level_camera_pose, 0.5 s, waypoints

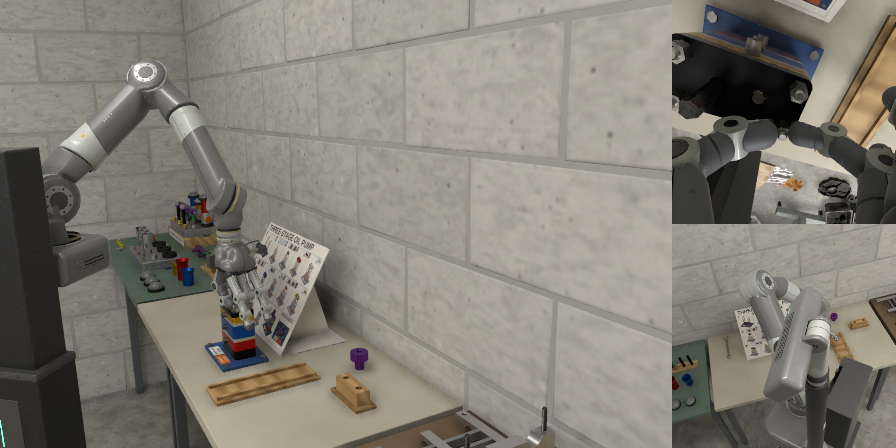R -267 504 1404, 1 100 0, 69 0 -73, 8, tips 0 -18 157, 30 95 176, 0 13 160, -30 99 175. Base. Camera 645, -1 21 98, 100 3 0
R433626601501600500569500427008t500500500i500500500m500500500r500500500 B500500500

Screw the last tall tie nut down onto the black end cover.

R433626601500600500569500427023t500492501i500513493m500509500r500511493
